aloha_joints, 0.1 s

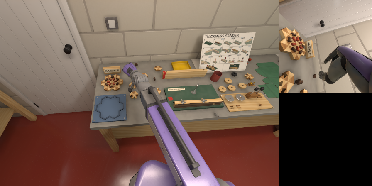R joints -39 85 70 14 -16 -51, 626 481 152, 67 14 -73, 25 89 39, 13, tips 15 25 122, 15 70 123, 6 37 87, -9 31 78, -18 32 70. Torso joints 649. Base. Camera 26 197 780, 57 20 -80, 33 -94 0
[-0.684, 1.492, 0.070, 0.243, -0.287, -0.894, 0.14, 0.015, 0.025, 0.122, 0.015, 0.070, 0.123, 0.006, 0.037, 0.087, -0.009, 0.031, 0.078, -0.018, 0.032, 0.070, 0.649, 0.000, 0.000, 0.000]

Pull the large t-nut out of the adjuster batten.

[-0.664, 1.505, 0.079, -0.390, -0.355, -0.142, 0.14, 0.015, 0.026, 0.122, 0.015, 0.069, 0.123, 0.006, 0.036, 0.087, -0.009, 0.031, 0.077, -0.017, 0.032, 0.070, 0.649, 0.000, 0.000, 0.000]
